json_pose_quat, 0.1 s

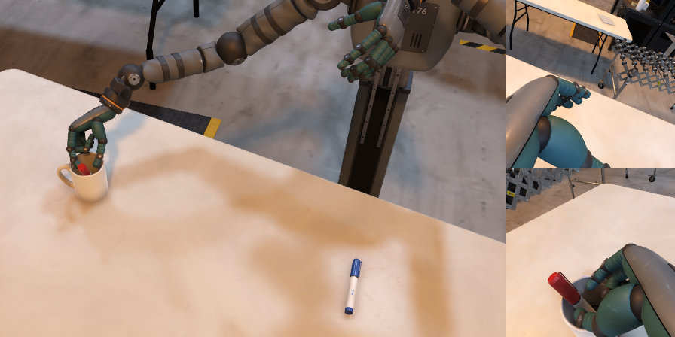R 452 -634 101, 66 23 -72, 33 -94 0, 14, tips 15 26 124, 15 68 126, 6 43 72, -10 40 64, -22 40 58. L 392 -114 498, 25 -79 -56, -94 -34 4, 96, tips 15 12 123, 21 -106 124, 4 -106 125, -13 -107 122, -28 -104 102. Camera 1306 -61 1120, -67 -14 -72, -25 97 4
{"right": {"position": [0.452, -0.634, 0.101], "rotation": [0.062, -0.913, -0.157, -0.372], "gripper": 0.014, "thumb": [0.015, 0.026, 0.124], "index": [0.015, 0.068, 0.126], "middle": [0.006, 0.043, 0.072], "ring": [-0.010, 0.040, 0.064], "little": [-0.022, 0.040, 0.058]}, "left": {"position": [0.392, -0.114, 0.498], "rotation": [0.286, 0.728, -0.501, 0.371], "gripper": 0.096, "thumb": [0.015, 0.012, 0.123], "index": [0.021, -0.106, 0.124], "middle": [0.004, -0.106, 0.125], "ring": [-0.013, -0.107, 0.122], "little": [-0.028, -0.104, 0.102]}}

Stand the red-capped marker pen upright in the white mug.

{"right": {"position": [0.444, -0.636, 0.118], "gripper": 0.019, "thumb": [0.014, 0.021, 0.124], "index": [0.015, 0.073, 0.126], "middle": [0.006, 0.043, 0.073], "ring": [-0.010, 0.040, 0.065]}, "left": {"position": [0.392, -0.114, 0.499]}}
